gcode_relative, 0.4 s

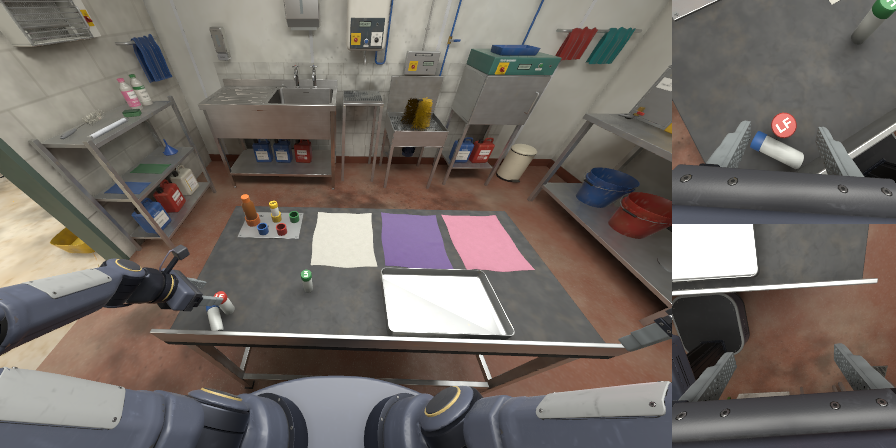R 182 -566 293, 0 0 -100, 0 -100 0, 110. L 359 352 138, 38 -28 -88, -60 -80 0, 73. Base. Head 0 45. Camera 53 0 709, 71 0 -70, 0 -100 0

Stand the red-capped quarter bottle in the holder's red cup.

T2 G91 G1 X6.6 Y-6.1 Z-30.1
